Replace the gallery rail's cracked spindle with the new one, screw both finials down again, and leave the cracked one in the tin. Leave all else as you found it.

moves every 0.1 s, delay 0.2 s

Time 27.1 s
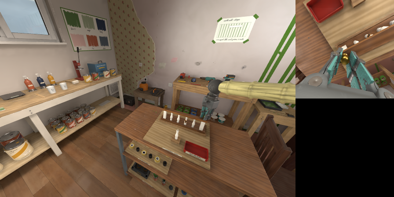C528 R605614393500600499454501589022e651533283

hold
hold
R500500500500501500513
R500500500500505500500
R499499500500522500500
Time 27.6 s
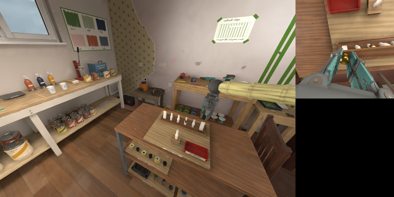C528 R605614393500600499438501578029e652535284

R498499500500541500500e496491500
R498499500500551500500
R499500501500553500500e493487500
R499499500500554500500
R500500500500554500500e491485500
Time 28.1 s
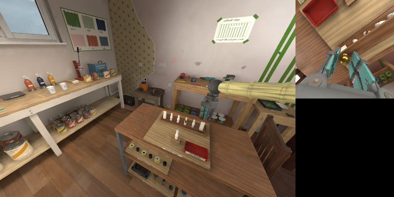C528 R604614393500600500505500600035e649530284

R500499500500554500500
R500500499499554500500e490484500
R500498500499554501500
R500499500500554500500e488483501
R499499500500554500500
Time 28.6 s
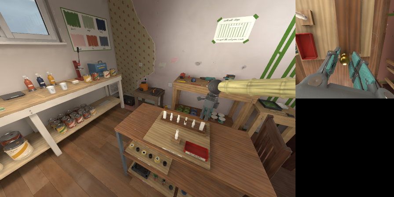C528 R605614393500600500587501549035e643521284

R499500499499554500500e485482501
R500499500499554500500
R500499500499554500500e481481502
R499499500500554500500
R499499500500554500500e479480503
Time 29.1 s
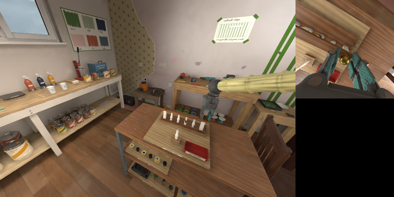C528 R605614393500600500587500452035e634511285

R499499500499554500500
R500500500499554500500e475481505
R500500500500554500500
R500499500500552500482e473482505
R500499500499534500500
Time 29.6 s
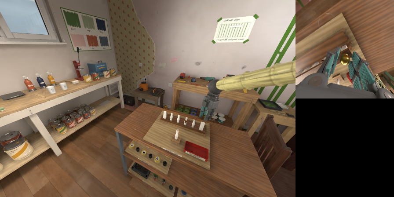C528 R605614393500600500505500400035e621500287

hold
R500500500500483500500
R499500501501458500500e523515496
R499500501501447500500
R499500501501445500500e529522495
